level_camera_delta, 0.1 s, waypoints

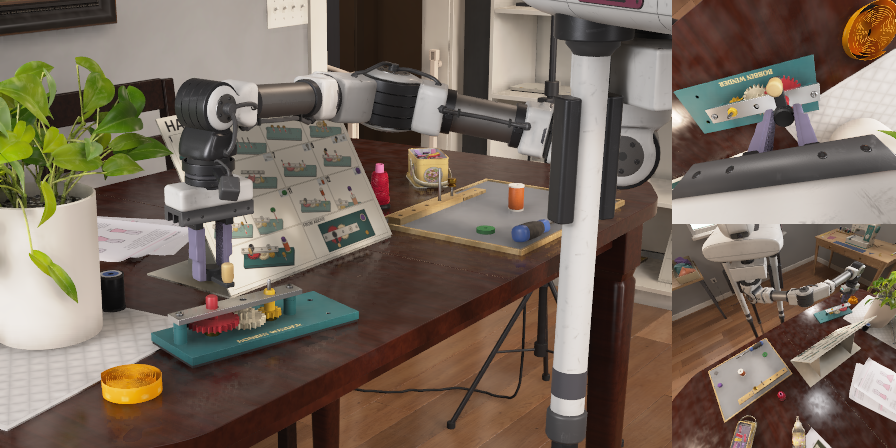R -174 470 1440, -2 100 1, -79 -1 -61, 26. Base. Camera 583, 0 27 96, 100 1 0

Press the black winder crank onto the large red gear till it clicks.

R500507500500502500475 B499500500
